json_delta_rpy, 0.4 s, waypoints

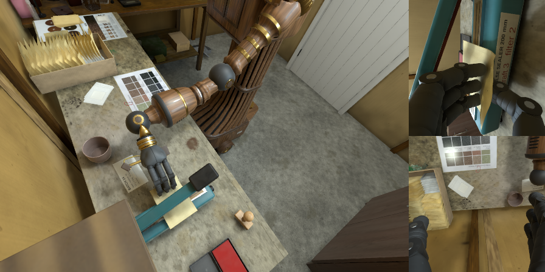R 666 43 474, 0 0 -100, 0 100 0, 126, tips 0 -75 145, 23 74 147, 0 74 147, -23 74 147. L 686 513 75, 3 91 -40, -1 -40 -91, 0, tips 0 16 145, 23 2 138, 0 -2 138, -23 2 138. Camera 770 696 687, -40 -41 -82, -84 53 15

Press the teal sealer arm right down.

{"right": {"position": {"x": -1.2, "y": -0.2, "z": 0.6}, "rotation": {"roll": 0.0, "pitch": -0.1, "yaw": 0.0}}, "left": {"position": {"x": -1.1, "y": 0.2, "z": 1.4}, "rotation": {"roll": 0.0, "pitch": -0.1, "yaw": -0.1}, "grip": 0.35, "thumb": {"thumb_x": 0.0, "thumb_y": 14.6, "thumb_z": -0.5}, "index": {"index_x": 0.0, "index_y": -31.2, "index_z": 8.7}, "middle": {"middle_x": 0.0, "middle_y": -28.3, "middle_z": 8.1}, "ring": {"ring_x": 0.0, "ring_y": -31.1, "ring_z": 8.7}}}
